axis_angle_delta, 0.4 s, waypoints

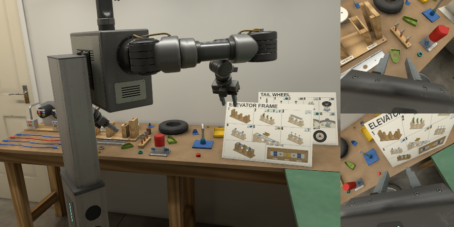R 556 -129 1112, 45 21 -87, 42 -91 0, 45. L 204 420 927, 73 -8 -67, -11 -99 0, 45. Base. Camera -381 -1099 1444, 51 81 -27, 84 -55 -5

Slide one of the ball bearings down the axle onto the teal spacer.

right position: 0.0 0.0 0.1
left position: -12.0 6.3 -6.0; rotation: 0.01 -0.10 0.99 12.7
base: 0.0 0.0 0.0
